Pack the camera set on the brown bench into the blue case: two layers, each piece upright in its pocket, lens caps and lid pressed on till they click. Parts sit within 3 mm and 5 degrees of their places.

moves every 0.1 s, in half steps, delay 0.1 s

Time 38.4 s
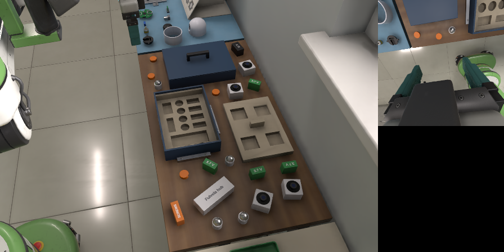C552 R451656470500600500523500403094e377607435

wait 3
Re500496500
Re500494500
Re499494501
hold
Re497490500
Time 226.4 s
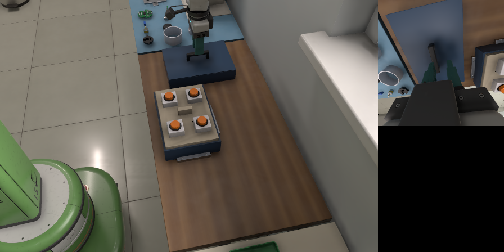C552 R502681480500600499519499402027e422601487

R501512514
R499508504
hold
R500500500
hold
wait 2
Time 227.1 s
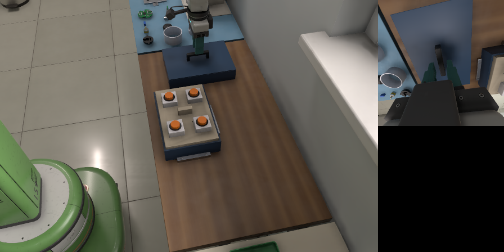C552 R502683483500600500519500402027e422601487

R500512500
R500524500
R500532500
R499532499
R499526499
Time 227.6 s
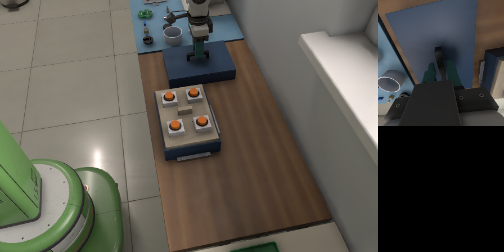C552 R502688483500600500519500402027e423603486

R500516500
hold
hold
R500500500501500499473
hold
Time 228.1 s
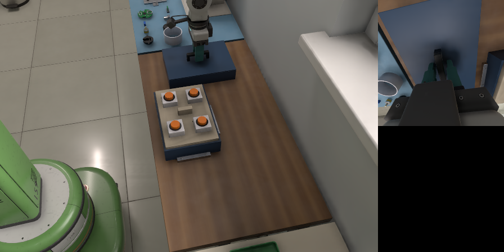C552 R502691483500600500519500402027e423605484

R499500499500500500500
hold
hold
hold
hold
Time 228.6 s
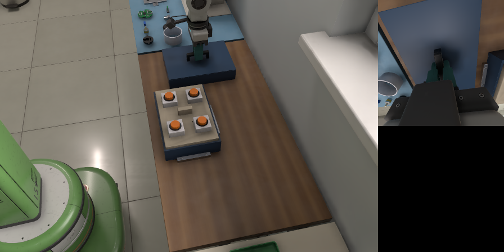C552 R501691483500600500519500402014e423605484

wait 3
R500486500
R501470499
R500444500
R500424500
R500424497500504500500e493462523
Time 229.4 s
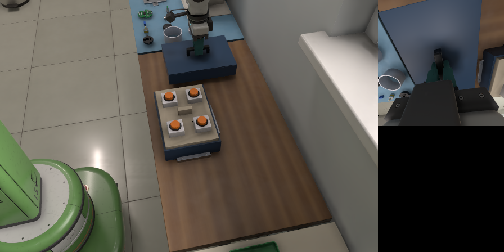C552 R502683483500600500519500402014e422603486

R498440490500510500500
R496454483500518500500
R496460475500526500500
R495466466500532500500
R493470456500534500500
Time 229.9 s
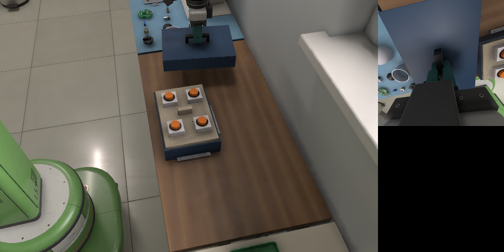C552 R501669479501600500504500400014e420595490

R492476452500534500500
R492484449499534501500
R493490448499534501500
R491494447500534500500
R490498445500532500500
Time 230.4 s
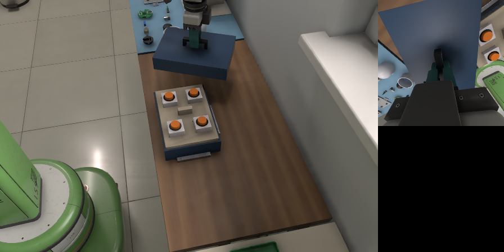C552 R499665464500600500469500405014e422591493

R491498444500532500500
R491498444500534500500
R490498445500534500500
R491498444499534501500
R493498445499534501500
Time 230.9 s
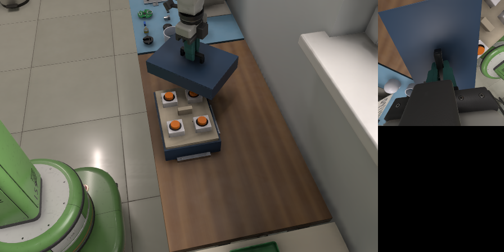C552 R496665451500600500444500417014e426590494

R491498447500534500500
R490498445500532500500
R491498444500532500500
R491498444500534500500
R490498445500534500500
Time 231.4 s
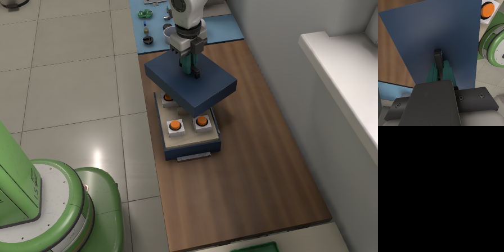C552 R494665436500600500421500438014e436591494

R491498447500534500500
R491500444499534501500
R491500447499532501500
R493502454499532499500
R495506461499530499500
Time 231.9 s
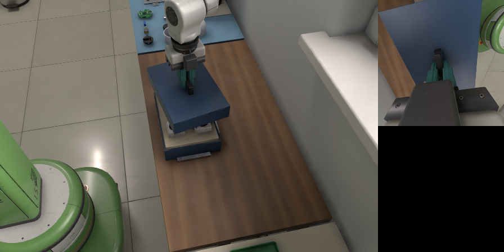C552 R492665422500600500406500466014e449593493

R496512472500522500500
R496518483500514500500
R497528492500508500500
R498534496
R500528497
